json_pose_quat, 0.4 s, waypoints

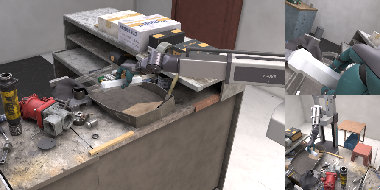R 728 439 149, 29 25 -92, 96 -11 27, 33, tips 16 25 121, 23 74 123, 6 73 123, -8 29 64, -17 31 57. Camera -337 1227 850, 66 -57 -50, -64 -77 4
{"arm": {"position": [0.728, 0.439, 0.149], "rotation": [0.007, 0.717, 0.668, 0.197], "gripper": 0.033, "thumb": [0.016, 0.025, 0.121], "index": [0.023, 0.074, 0.123], "middle": [0.006, 0.073, 0.123], "ring": [-0.008, 0.029, 0.064], "little": [-0.017, 0.031, 0.057]}}

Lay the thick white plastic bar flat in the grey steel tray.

{"arm": {"position": [0.772, 0.351, 0.119], "rotation": [0.010, 0.719, 0.666, 0.196], "gripper": 0.019, "thumb": [0.017, 0.048, 0.113], "index": [0.022, 0.063, 0.121], "middle": [0.006, 0.058, 0.118], "little": [-0.016, 0.031, 0.057]}}
